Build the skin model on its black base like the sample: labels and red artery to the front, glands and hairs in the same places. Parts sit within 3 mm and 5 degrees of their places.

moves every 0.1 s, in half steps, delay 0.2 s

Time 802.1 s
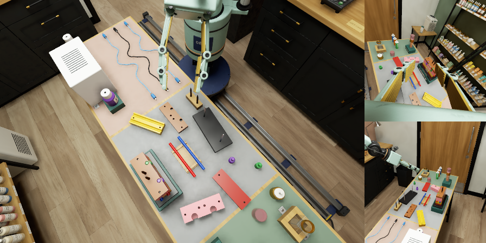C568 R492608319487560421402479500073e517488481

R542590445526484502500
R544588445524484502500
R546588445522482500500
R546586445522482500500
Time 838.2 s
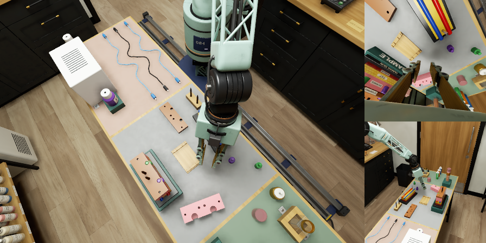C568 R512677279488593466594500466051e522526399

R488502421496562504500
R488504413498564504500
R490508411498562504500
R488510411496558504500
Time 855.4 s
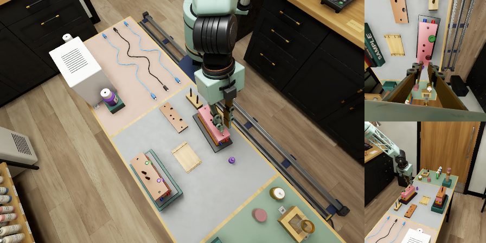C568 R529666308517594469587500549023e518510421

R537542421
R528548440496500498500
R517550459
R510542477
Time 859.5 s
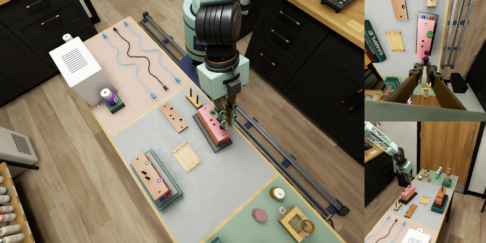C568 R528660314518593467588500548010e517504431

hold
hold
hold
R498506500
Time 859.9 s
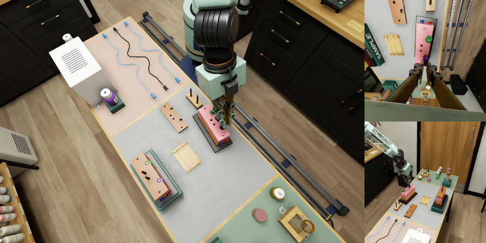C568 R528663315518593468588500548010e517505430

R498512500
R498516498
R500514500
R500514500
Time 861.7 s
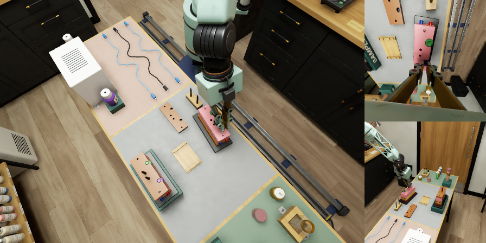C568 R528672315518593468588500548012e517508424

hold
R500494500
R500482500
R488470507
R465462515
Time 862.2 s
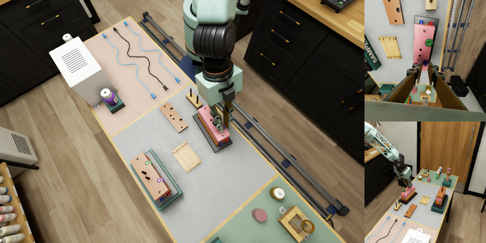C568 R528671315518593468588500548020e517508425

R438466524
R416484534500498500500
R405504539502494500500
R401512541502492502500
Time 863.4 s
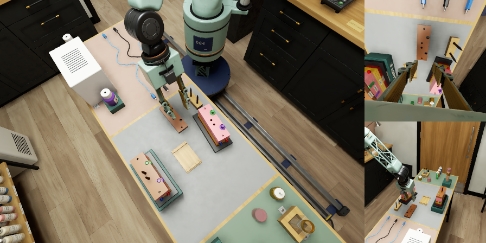C568 R482674334522593471581499559060e492507432

R486548507
R496532502
R498516500
hold
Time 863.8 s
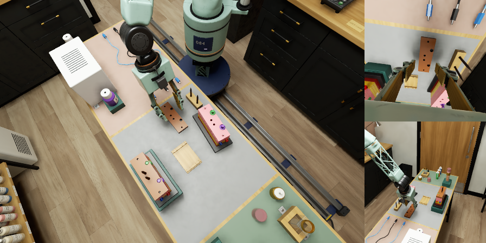C568 R475687337522594473579500561074e485513424

R500502500
hold
hold
R500508500
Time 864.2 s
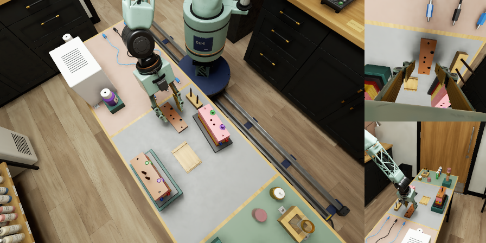C568 R475688338521594473580500561074e485513424

R500518500
R500532498
R500538498
R500532500
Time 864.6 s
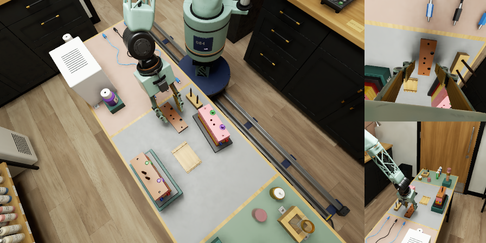C568 R475690337521594473579500561074e485514423

R502522502
R500512502
R500508498
hold
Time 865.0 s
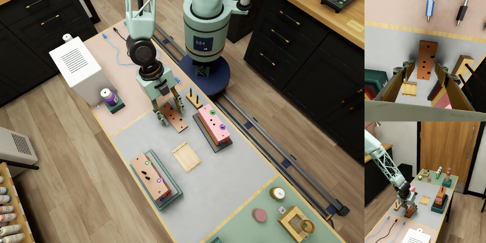C568 R475697337521594473580500561074e483517418

R500500500
R500500502500500500460
R500500500500500500460
R500500500500500500460
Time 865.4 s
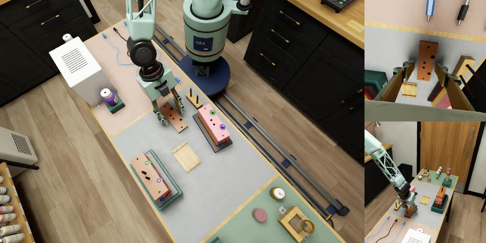C568 R475697337521594473580500561074e483518418

R500500500500500500460
R500500500500500500460
R500500500500500500490
R500498500500500500490
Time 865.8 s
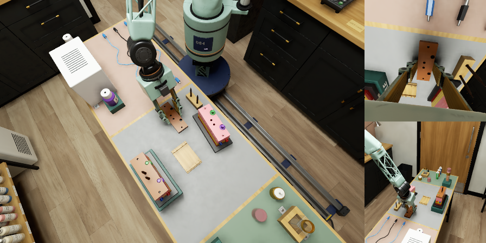C568 R475697337521594473580500561053e483518418

R500486500500500500490
R502470498
R512442493
R525422486
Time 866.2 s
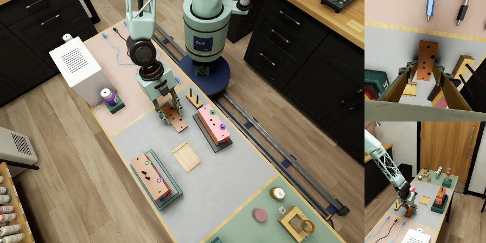C568 R475694337521594473580500561053e484516420

R544412475502504500500
R562418464500510500500
R577432454500514500500
R585440450498514498500
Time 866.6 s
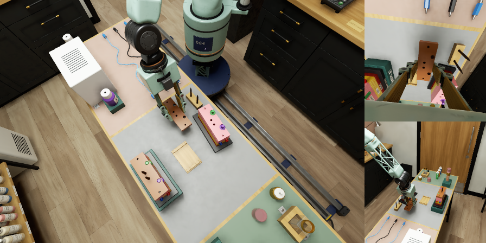C568 R483678332519594473582500558053e493509428

R587450448498512498500
R583456450498510496500
R571466459498506496500
R556478466498504496500
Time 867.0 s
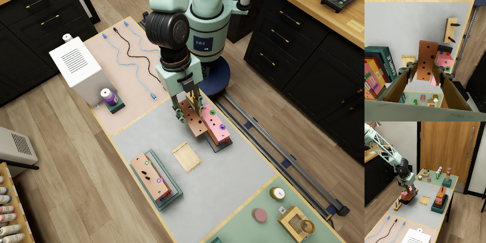C568 R499668323516595471586501550053e503506430

R537492479
R521500486
R510504493
hold
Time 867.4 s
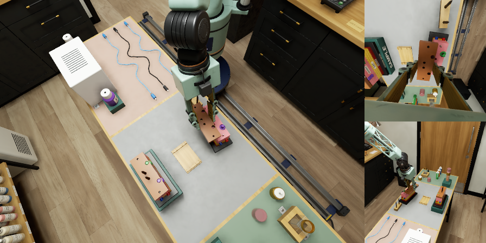C568 R510664317516594471588500548053e510506429

hold
hold
R510500505
R523504512
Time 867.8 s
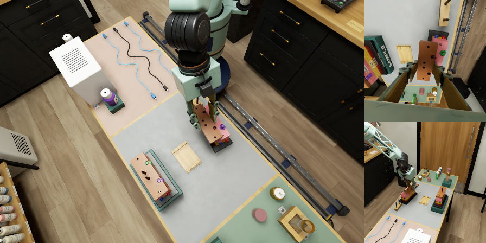C568 R510665317516594470588500548053e509506429

R537506519
R542508525500502500500
R533508520
R519510513
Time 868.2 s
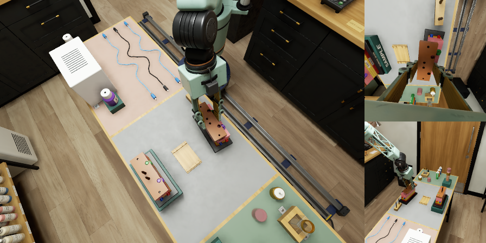C568 R517666320516594470588501547053e513505431

R508512503
R502512500
R500516500
R500518500
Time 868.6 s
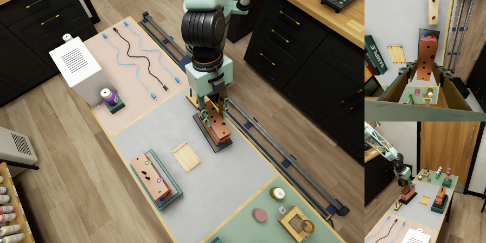C568 R519668321516594470588500547053e514505430

R500516500
R498512500
hold
hold
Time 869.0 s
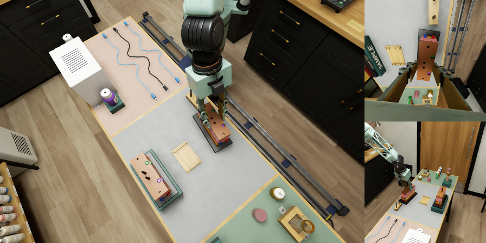C568 R519672322516594470588500548053e513506428

hold
hold
hold
R500502500500500500515
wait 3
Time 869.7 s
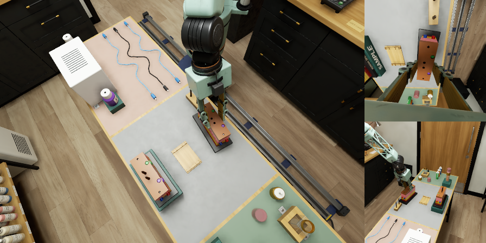C568 R519672321516594470588500548053e513506427

R500496500
R500486500
R498474504
R484466529
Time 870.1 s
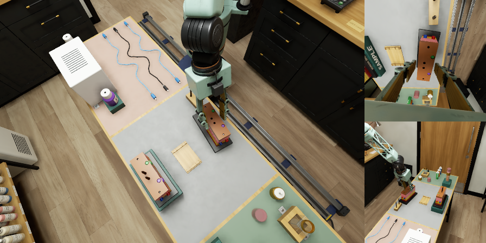C568 R519671321516594470588500548068e513506428

R468468556500498500460
R454478581500494500460
R448490592502490500460
R445500596504488502469
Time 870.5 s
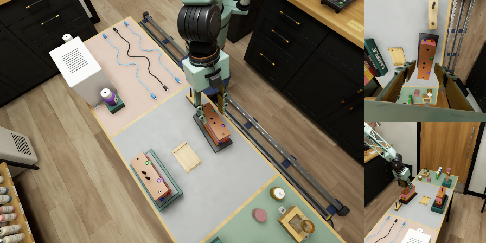C568 R515665329517594469588500548063e511501439

R445502596504484502500
R449506594504484502500
R450510588506488502500
R461516573506492504500
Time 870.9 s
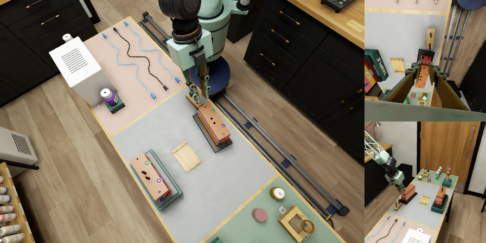C568 R504664349519594471582501557026e506496451

R470520554
R482522533504496502500
R489520515504498502500
R496514506
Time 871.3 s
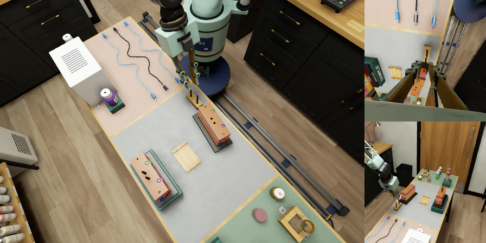C568 R496667363520594473580501561026e503495455

hold
R500500500
hold
hold
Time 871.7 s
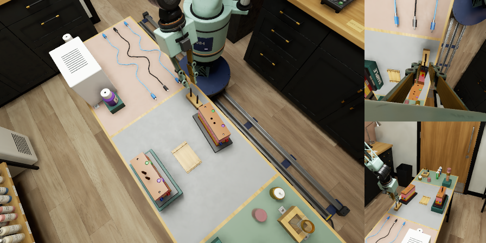C568 R495669364520595474579500561026e503496454

hold
R500510500
R500522500
R500534500
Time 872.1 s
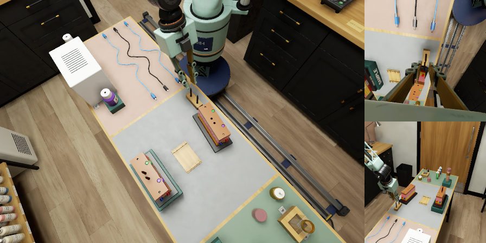C568 R495669364520595475579500561026e503496454

R500540500
R500546500
R500546500
R500536502
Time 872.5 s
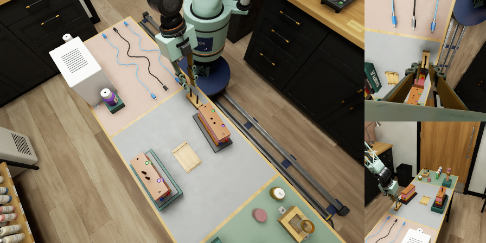C568 R495677364520595475579500561026e500499446

R498526500
R500516500
hold
R500502500
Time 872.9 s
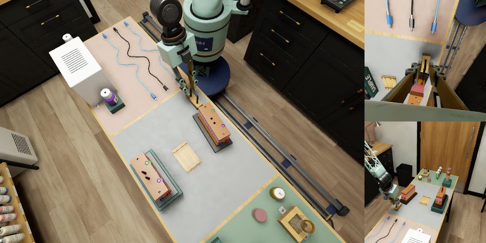C568 R495684364520595475579500561026e498501441

R500500500500500500474
hold
hold
hold
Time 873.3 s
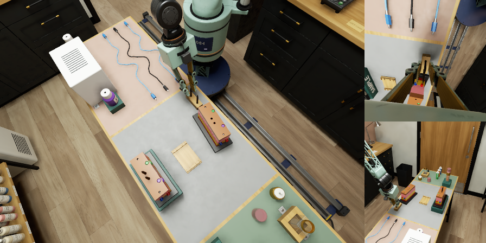C568 R495685364520595475579500561026e498502440

hold
hold
R500498500
R500488500
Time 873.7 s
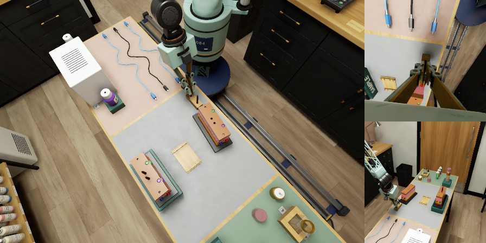C568 R495685364520595475579500561006e498502440

R498478500
R500468500
R500460500
R504440496
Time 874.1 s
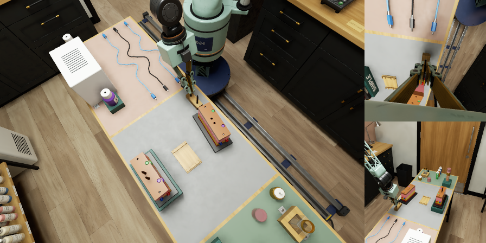C568 R495681364520595475579500561006e499500444

R505424490
R516412473500504500500
R525410452500506500500
R537424429500508498500
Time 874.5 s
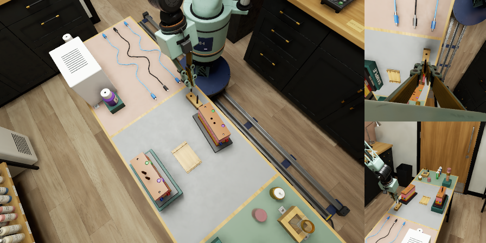C568 R497666362519595474580500560006e504495455

R546446413500512498500
R553472402498512498500
R555486398498512498500
R553498398496512496500
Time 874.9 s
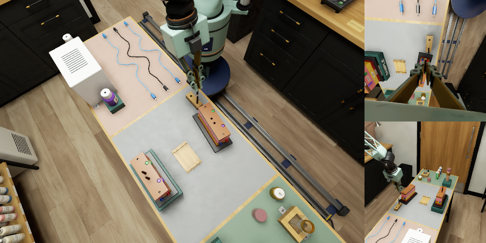C568 R504654348517595475584500555006e509494456

R551500406496510496500
R545502423
R536504437494502498500
R523508456
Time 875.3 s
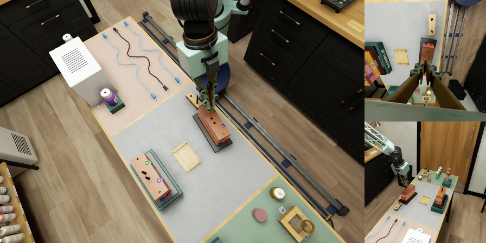C568 R515653326514596474588500548006e514500441

R514508475
R507506489
hold
hold
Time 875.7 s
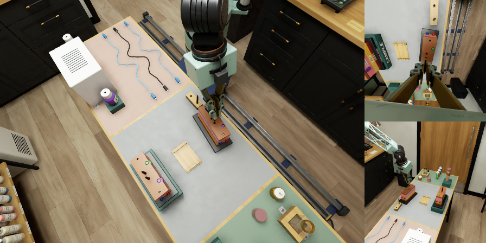C568 R519654320515595472588500548006e515502437

hold
R500506500
R498512500
R498516500
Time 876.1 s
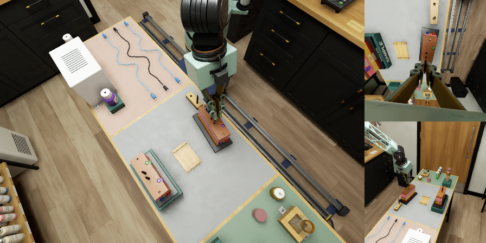C568 R519654320515595472588500548006e515502437

R500514500
R500512500
R500516500
R500526500
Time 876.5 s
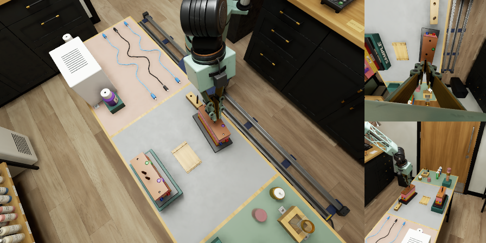C568 R519657320515595472588500548006e514502435

R500538500
R500540500
R500536500
R500522500
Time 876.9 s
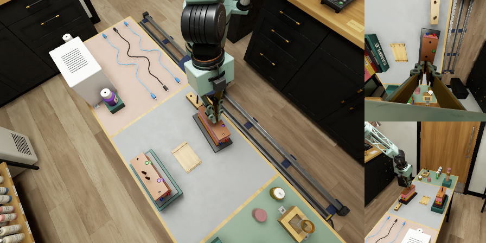C568 R519664320515595472588500548006e514505431

R500512500
R500504500
hold
hold
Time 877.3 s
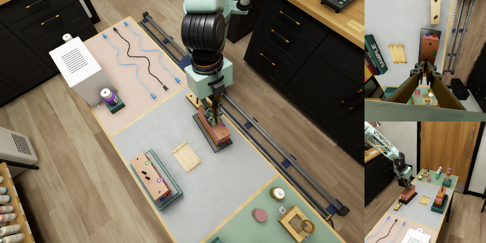C568 R519667320515595472588500548006e514506429

hold
R500500500500500500511
hold
hold
hold
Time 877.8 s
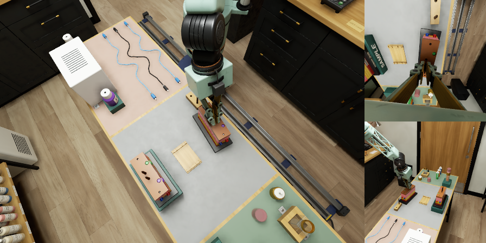C568 R519668320515595472588500548017e514506429

R500492500
R500480500
R500458502
R500434500
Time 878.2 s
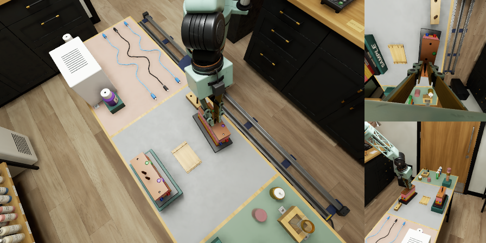C568 R519666320515595472588500548017e514505430

R489440521
R474476558500498500500
R460514585500492500509
R455530595500486498500
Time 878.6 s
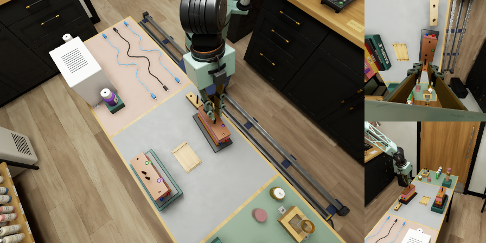C568 R517656323515595472588500548017e514502437

R456538591502484500500
R458542589502482500500
R465538579504486500500
R470534562504492502500
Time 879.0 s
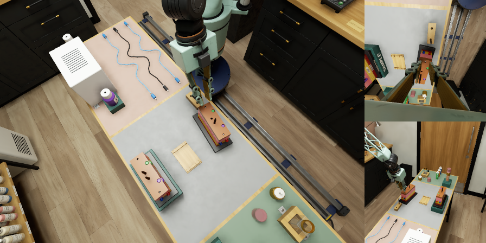C568 R507663344519594472582501558026e508498447

R481528543504496502500
R490522527
R493514513
R498506504
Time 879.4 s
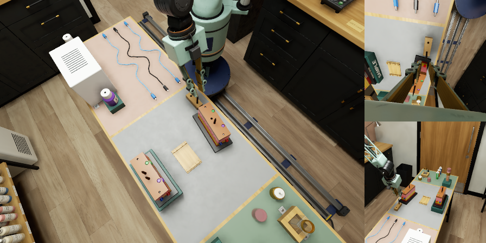C568 R503669354521594473579500561026e505497449

hold
hold
hold
R500510498
